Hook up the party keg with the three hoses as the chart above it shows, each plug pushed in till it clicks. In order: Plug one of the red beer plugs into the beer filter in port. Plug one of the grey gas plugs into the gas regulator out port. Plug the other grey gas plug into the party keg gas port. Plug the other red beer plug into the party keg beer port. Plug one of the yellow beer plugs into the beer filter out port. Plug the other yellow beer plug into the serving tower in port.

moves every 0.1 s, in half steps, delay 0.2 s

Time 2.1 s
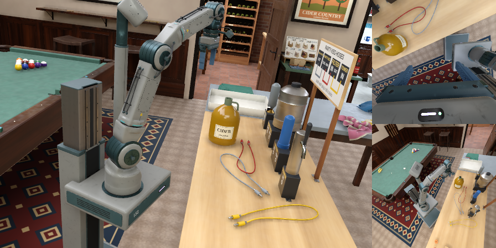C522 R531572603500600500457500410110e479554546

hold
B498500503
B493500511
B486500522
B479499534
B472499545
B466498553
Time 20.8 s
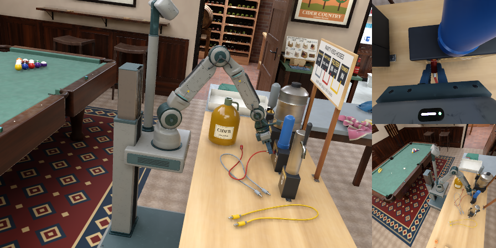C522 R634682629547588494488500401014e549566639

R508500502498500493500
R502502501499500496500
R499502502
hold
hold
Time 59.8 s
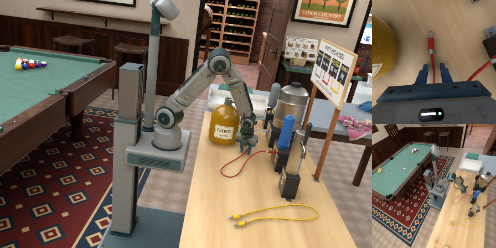C522 R604692641516594530588500452030e546566608

R505460516505498497500
R512460533510496495500
R518470548515494492500
R519480557518492491500
R517486550517492493500
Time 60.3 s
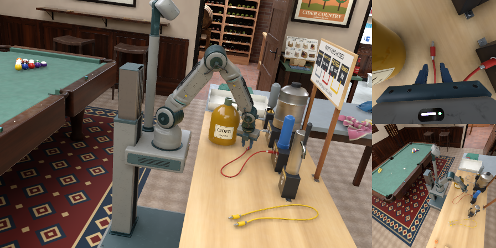C522 R606684647519591536589500454030e541563608

R514490536513494494500
R508496520
R504498508
R499500502502500501500
R498500499
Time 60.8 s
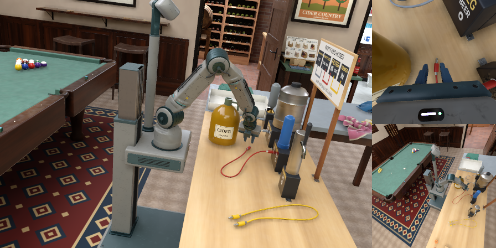C522 R610681656521587545591500458030e543566604

hold
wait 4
R500502500
hold
hold
hold
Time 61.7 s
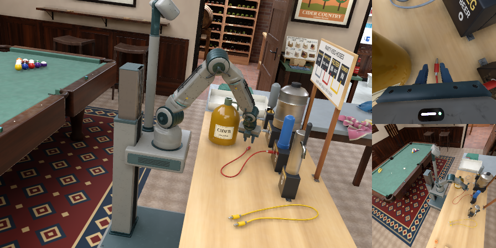C522 R609682656521587545591500458030e544566603

R501506498500504500500
R503514497500508500500
R503520497500514500500
R504526495500516500500
R504534495500514500500
R503540497500508500500
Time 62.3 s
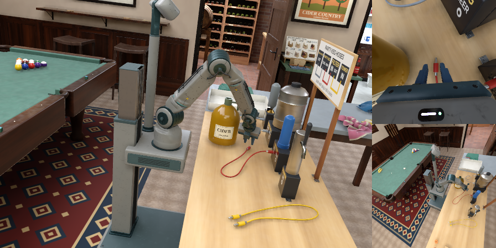C522 R610685655524587544587500451030e546568603

R500534500
R500524500
hold
hold
R500506500500500500470
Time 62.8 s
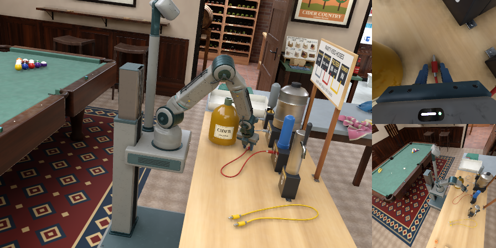C522 R610693655526586543585500447030e551572600

hold
hold
hold
hold
hold
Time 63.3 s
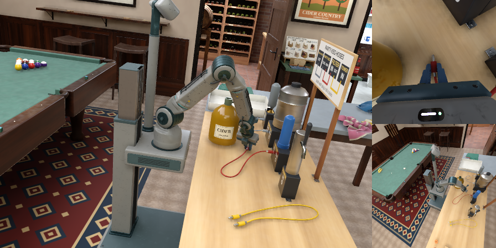C522 R610693654527586543585500447014e551572600

R511490504497502501500
R522474505492504504500
R530456512485510508500
R534446517476516509500e475456622
R535446522471520512500e475468620
R529454522468526513500e481482610
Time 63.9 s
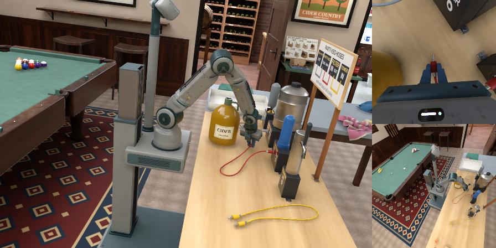C522 R616685657525591532581499441014e547565617

R524462523468530513500
R521470526467532512500
R519474527468534513500
R515478526470536509500
R510484526473536506500
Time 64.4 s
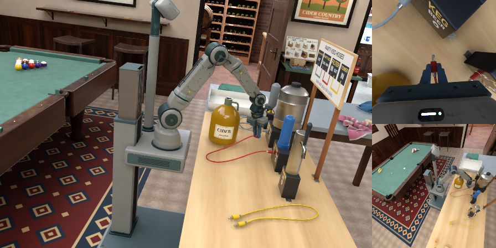C522 R622675663517599499563489424014e545564643

R508488528478536503500
R507492530480534502500
R506496527482532498500
R506498527484530493500
R504500527487528489500
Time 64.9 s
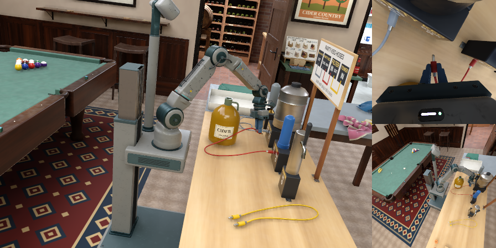C522 R624672670510596475537473411014e548571659

R505502523487524487500
R504504520488520486500
R505504518489516484500
R501506515490514484500
R502508513491510482500
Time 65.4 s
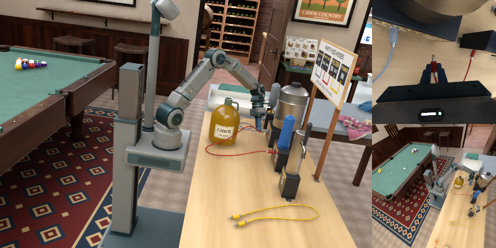C522 R626673676515591461513459410014e547575670

R503508511491508482500
R503508509491506482500
R503508509491504482500
R504510508491502482500
R504512506490502484500
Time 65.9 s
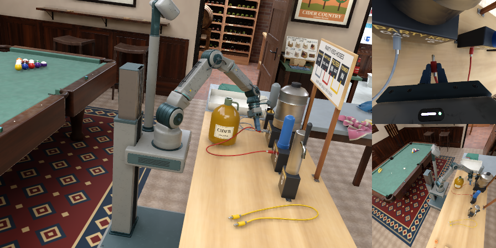C522 R627675679525584452500451413014e544578678

R503512503490500484500
R503512503492498485500
R501512503492498485500
R504516499492498487500
R503518497493498489500
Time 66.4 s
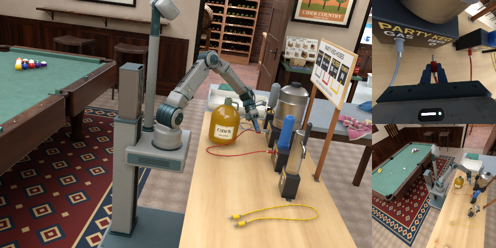C522 R628678680537576446492445417014e540582686

R504520495495498490500
R502518492496498492500
R501510496497498497500
hold
hold
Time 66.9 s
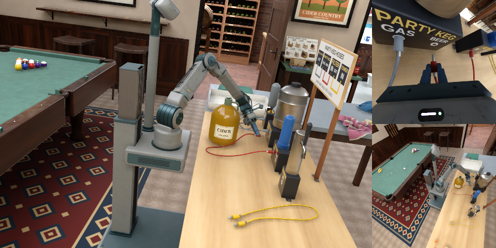C522 R628683679544570443490441420014e538586692

R500500500
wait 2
R510500495
R522498490
R526498490
R524498491
R523498495
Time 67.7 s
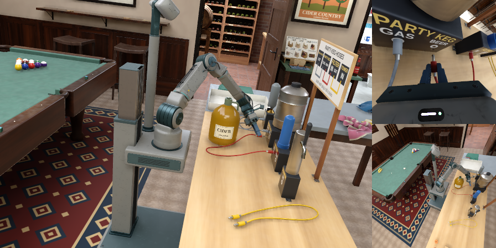C522 R632683678544570443490441420014e541587691

R522500497
R520500496
R522500497
R526500498501498498500
R530498499
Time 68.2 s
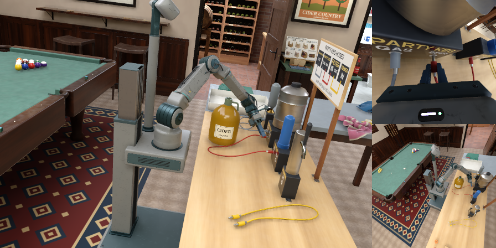C522 R637682677544570443489441420014e544589690

R531498502501496498500
R535496501
R529496501500494494500
hold
R521498500502496494500
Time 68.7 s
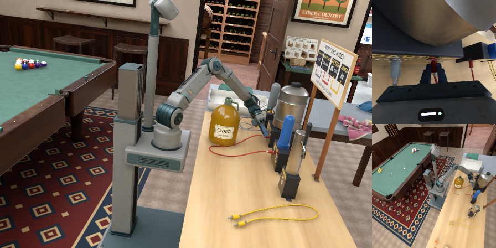C522 R640682677542570442490441420014e547591689

R513500500
R504500499501496496500
R498502499501498498500
R498502499
R497502501
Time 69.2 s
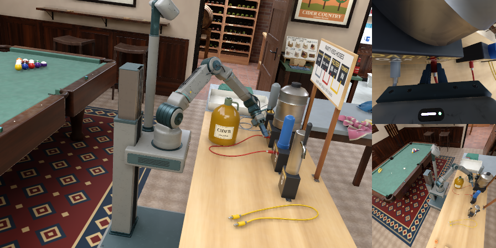C522 R640682676543570443490441420014e546590689

hold
hold
R498502499
R498502499500500500513
hold
hold
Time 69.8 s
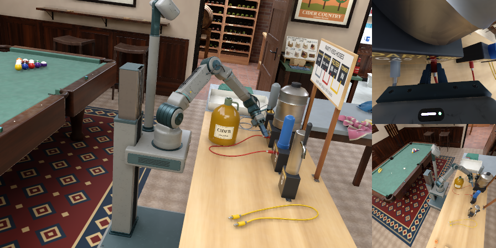C522 R640682676544570443489441420014e546590690

hold
R498492506
R495478515
R485460514504510501500
R467442504506526502503
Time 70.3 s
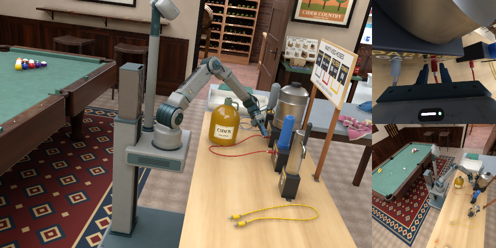C522 R639681677544570443489441420027e545589690

R451434476510544503500
R438438446513558504500
R434446418515564505500
R437456404516566503500
R439464396515564501500
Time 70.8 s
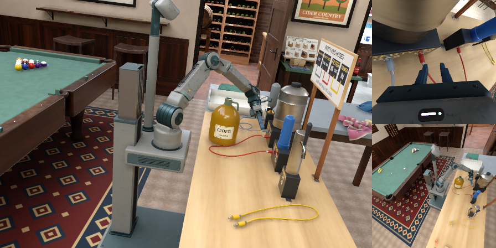C522 R628666672521575438463447423030e542579681

R444472393513560498500
R447478390513554498500
R452482388512552495500
R457484387508550494500
R458486390506546494500
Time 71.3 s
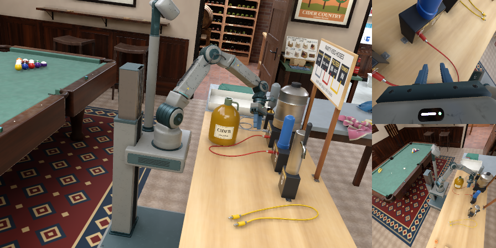C522 R613658644490583446427457447030e540569666

R460490390507544492500
R463492387505542491500
R466494386503540490500
R465496388501540490500
R466496386501538490500
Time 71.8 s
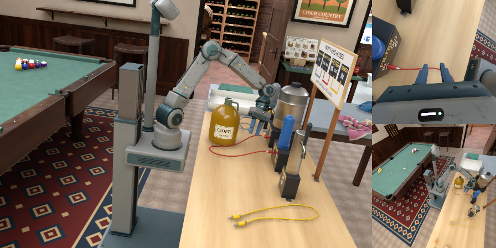C522 R603656618477587457409465476030e539564655

R470498385499536491500
R470502385497536491500
R472504386495534490500
R471504383494534492500
R473506382494534492500
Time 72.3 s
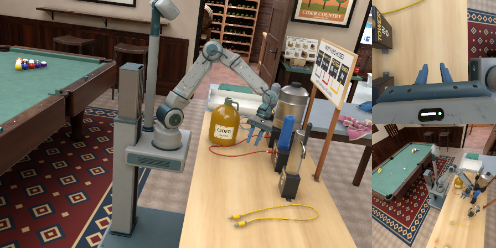C522 R593656584471590467404474513030e544563642

R475508384494532492500
R475510384492532493500
R475512384490532492500
R477516383489532494500
R475516383489532494500
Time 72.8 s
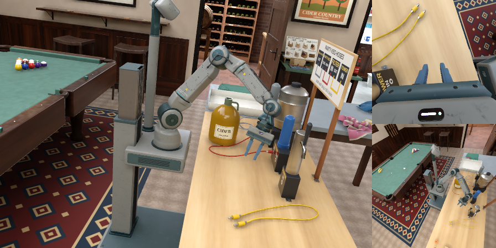C522 R587657556468590471410482540030e552568633

R477520383489530494500
R478524388489530496500
R478528392488530498500
R482530400490528499500
R485530411490524497500
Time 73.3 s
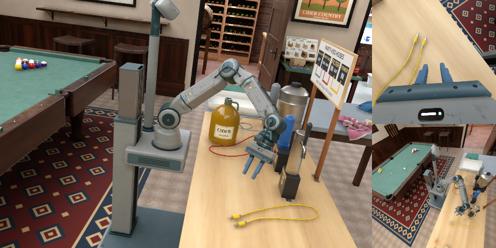C522 R580663522463589473428491568030e566583611

R487532424492522498500
R489532437492520499500
R492534447494516500500
R493532458494514500500
R494532467496512499500
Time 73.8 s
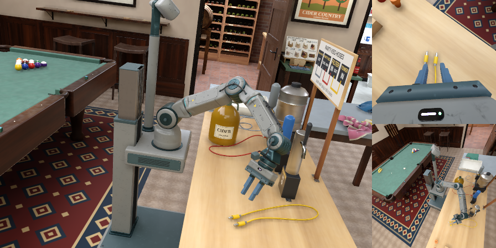C522 R576672501458587475444497583030e571597594

R496530473496510499500
R498528480498508499500
R498526487498506499500
R499518491498504499500
R499508496
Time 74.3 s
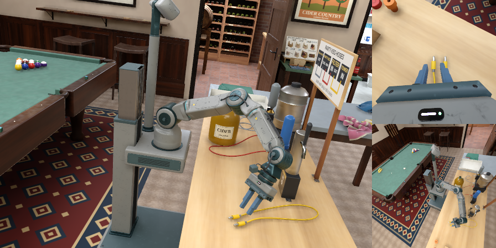C522 R575680494456587477453499588030e572606586

hold
hold
hold
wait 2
R497514501500504500500
R496528501500510500500
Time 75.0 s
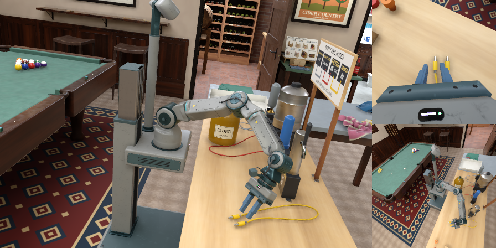C522 R575681493456587477454500589030e572607586

R494542500500510500500
R496546501500508500500
R497540501
R500528500
R500514500
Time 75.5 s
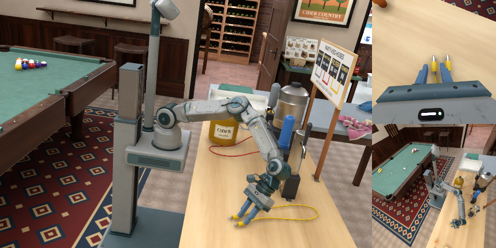C522 R574689493454587480460500591030e573611584

hold
R500502500500500500469
hold
hold
hold
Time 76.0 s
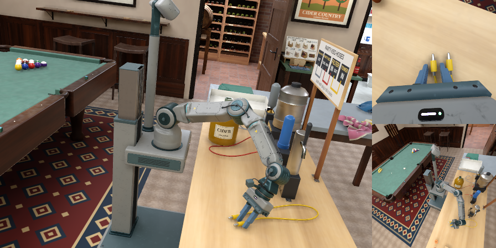C522 R574693493454586480460500592014e574613583

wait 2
R501484503501494498500
R502460507501488498500e499468523
R504426520501482496500
R508406532504476495500
R510392541504472493500
